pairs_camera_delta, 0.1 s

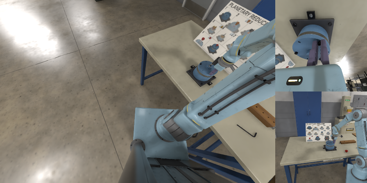R 467 -116 576, 0 43 90, -77 58 -27, 8. Camera 1428, 0 -43 -90

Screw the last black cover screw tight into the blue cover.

position x=-1 y=-1 z=+0 rotation rx=+0.0 ry=+11.5 rz=+24.0 grip=-8
